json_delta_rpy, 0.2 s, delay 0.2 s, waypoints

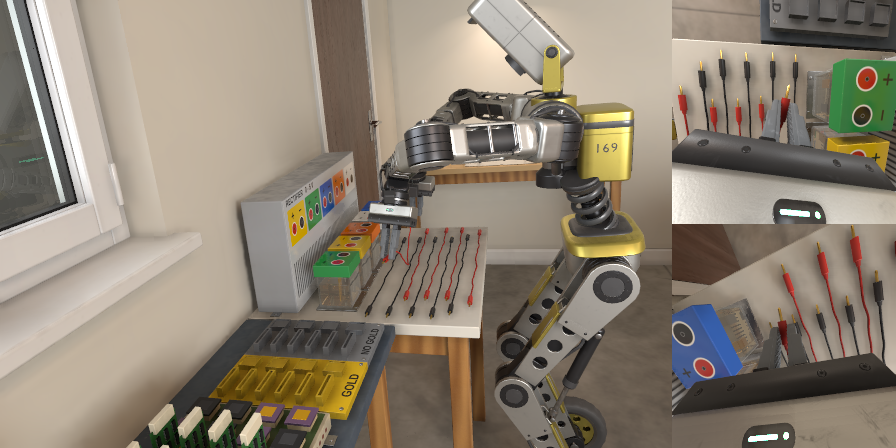R 431 -228 98, 7 -26 -96, -99 12 -11, 11. L 430 223 122, 13 37 -92, 98 -20 6, 11. Base. Camera 144 1418 579, 31 -91 -29, -95 -29 -11

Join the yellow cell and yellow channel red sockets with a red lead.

{"right": {"position": {"x": 0.4, "y": 37.2, "z": 22.4}, "rotation": {"roll": 7.2, "pitch": -3.8, "yaw": -4.3}, "grip": 0.00}, "left": {"position": {"x": 3.8, "y": 5.1, "z": 28.1}, "rotation": {"roll": -1.3, "pitch": -1.6, "yaw": -7.4}, "grip": 0.00}}
